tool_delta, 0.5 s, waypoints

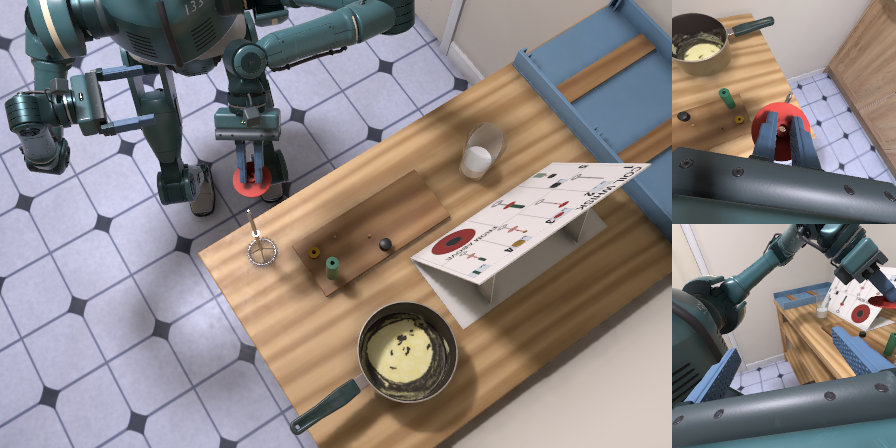R -354 1032 625, 94 14 30, 31 -10 -94, 110. L -142 1039 463, 0 70 -71, -100 1 1, 17. Base. Camera 1331, 1 94 33, 100 -1 0

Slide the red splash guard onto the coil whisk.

R500500500 L516502515500500500483
